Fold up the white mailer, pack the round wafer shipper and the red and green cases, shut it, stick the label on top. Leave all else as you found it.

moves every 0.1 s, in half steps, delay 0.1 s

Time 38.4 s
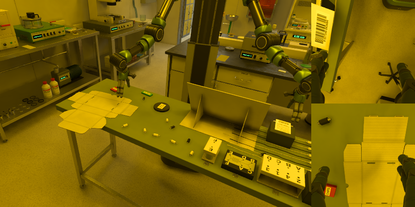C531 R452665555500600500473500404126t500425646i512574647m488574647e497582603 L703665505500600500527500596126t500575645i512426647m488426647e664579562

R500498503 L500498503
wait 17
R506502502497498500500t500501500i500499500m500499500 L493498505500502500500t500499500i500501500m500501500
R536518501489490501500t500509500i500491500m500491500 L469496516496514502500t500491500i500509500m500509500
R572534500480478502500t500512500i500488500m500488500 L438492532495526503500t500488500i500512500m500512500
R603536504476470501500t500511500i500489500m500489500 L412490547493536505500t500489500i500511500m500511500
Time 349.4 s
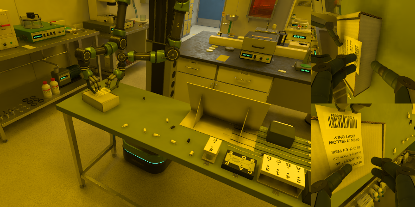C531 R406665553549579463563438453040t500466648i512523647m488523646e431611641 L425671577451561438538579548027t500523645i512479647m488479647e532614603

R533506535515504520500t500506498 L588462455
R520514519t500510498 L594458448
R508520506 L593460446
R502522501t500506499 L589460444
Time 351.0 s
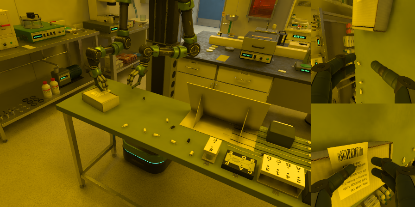C531 R414668563542585467567447448028t500478645i512523647m488523646e438613651 L464654553452562438538579549028t500523645i512478647m488478647e563609615

R502488501
R502474501t500497501
R502474501
R502484501
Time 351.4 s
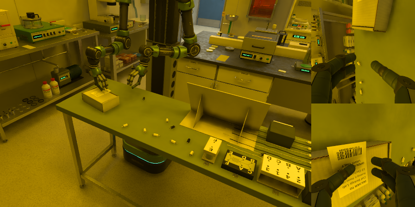C531 R414665563542585467567447448030t500476646i512523647m488523646e438613651 L464654553452562438538579549028t500523645i512478647m488478647e563609615

hold
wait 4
R499500502
hold
hold
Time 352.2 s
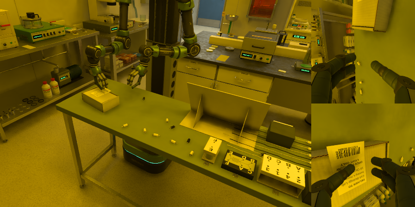C531 R414665563542585467567447448030t500476646i512523647m488523646e438613651 L464654553452562438538579549028t500523645i512478647m488478647e563609615

hold
R471486526
R440476552
R421468572
R420468579
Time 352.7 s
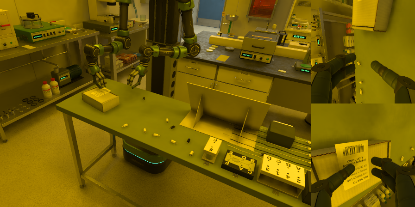C531 R410663566542585467567447448030t500476646i512523647m488523646e438613652 L464654553452562438538579549028t500523645i512478647m488478647e563609615

R423468582
R425468583
R428468586
R433468582
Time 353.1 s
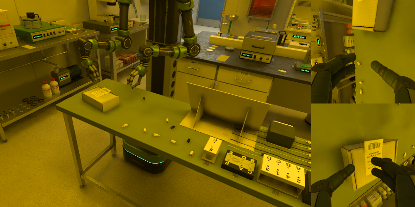C531 R393657583542585467567447448030t500476646i512523647m488523646e438614656 L464654553452562438538579549028t500523645i512478647m488478647e563609615

R456478560
hold
hold
hold
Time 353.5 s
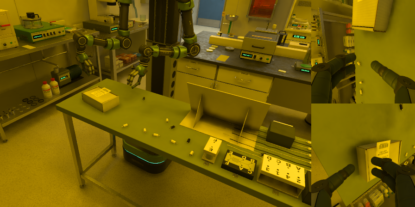C531 R386653592542585467567447448030t500476646i512523647m488523646e438614657 L464654554452562438538579549028t500523645i512478647m488478647e563609615

R500498500
hold
hold
hold
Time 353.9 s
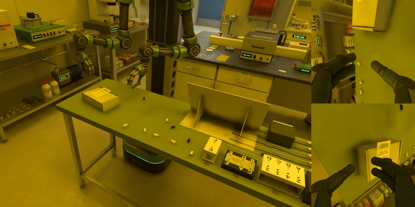C531 R386653592542585467567447448030t500476646i512523647m488523646e438614657 L464654553452562438538579549028t500523645i512478647m488478647e563609615

hold
hold
hold
hold
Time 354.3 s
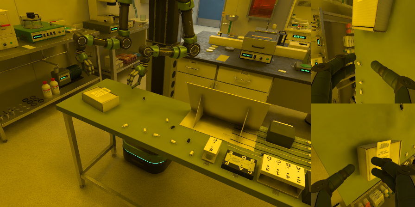C531 R386653592542585467567447448030t500476646i512523647m488523646e438614657 L464654553452562438538579549028t500523645i512478647m488478647e563609615

hold
hold
hold
hold
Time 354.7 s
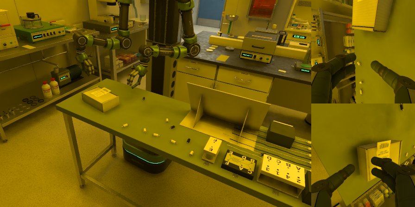C531 R386653592542585467567447448030t500476646i512523647m488523646e438614657 L464654553452562438538579549028t500523645i512478647m488478647e563609615

done
